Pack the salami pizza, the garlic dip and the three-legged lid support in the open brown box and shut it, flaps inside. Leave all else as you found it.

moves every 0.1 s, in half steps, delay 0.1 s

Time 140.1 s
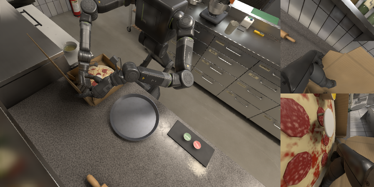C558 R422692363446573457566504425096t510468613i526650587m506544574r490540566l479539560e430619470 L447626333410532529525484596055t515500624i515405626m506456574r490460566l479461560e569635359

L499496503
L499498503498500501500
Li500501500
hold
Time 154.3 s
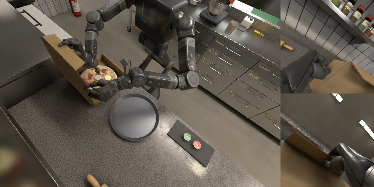C558 R420609370440450437534413536000t516545623i516558624m507545563r490543556l478542551e437633466 L454625330408529528529500596000t515460624i517448625m506456569r490460561l479460555e578636359

Rt500501500i500499500
Rt500499500i500501500 Lm500500497r500499497l500499498
Rt500499500i500501500
Rt500499499i500501499 Lm500500497r500499498l500499498
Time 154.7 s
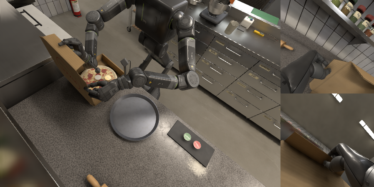C558 R420609370440450437534413536000t516543623i516561624m507545563r490543556l478542551e437633466 L454625330408529528529500596000t515460624i517448625m506456566r490460559l478460553e578636359

Rt500498500i500501500
Rt500486500i500508500m500499504r500499502l500499502
Rt499482501i499513501m500499506r500498506l500499503 Lt505471486m500499499r500499499l500499499
Ri499514500m500500506r500499505l501497504
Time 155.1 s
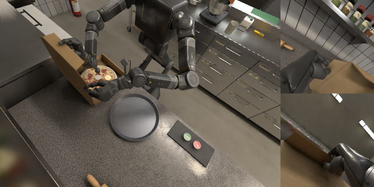C558 R420609370440450437534413536010t516532623i516571625m507544566r490542558l478541553e437633466 L454625330408529528529500596000t515460624i517448625m506456563r490459557l478459551e578636359

Rt499491501i499510500m500500506r500499503l501499505
R500498504500500500500i499506500m500500506r500500502l500500503 Lr500499499
R504496507503500498500r500500502l500500503
R506494510509500492500t500503500r500499505l500500503e481490519
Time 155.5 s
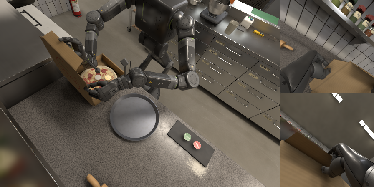C558 R421609370440451437534413536025t515523624i515583625m507544573r490541562l478540557e437633467 L454625330408529528529500596000t515460624i517448625m506455563r490458556l478458551e578636359

R509492515516500483500t502516497i502485499m500500499r500499502l501500501e471488532
R514490519521502477500t503526492i503472495m500500497r500500498l501501498
R519486523526502474500t503528489i504468492r500500497
R521482527529500475500t501515494i502480495m500500497r500500497l500500497
